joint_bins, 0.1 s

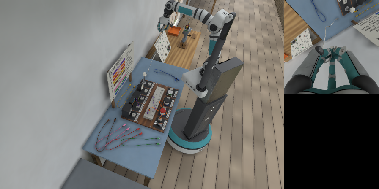R joints -25 7 83 2 77 -18, 547 243 1343, 19 13 -97, 71 66 23, 0, tips 0 -7 144, 7 -2 144, 5 6 144, -3 8 144, -8 -3 145. Torso joints 734. Base. Camera -698 1191 2196, 55 -35 -76, -49 -87 4

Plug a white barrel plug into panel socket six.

125 129 121 129 129 128 31 128 127 129 129 127 129 128 128 129 128 129 129 127 128 129 128 128 128 128
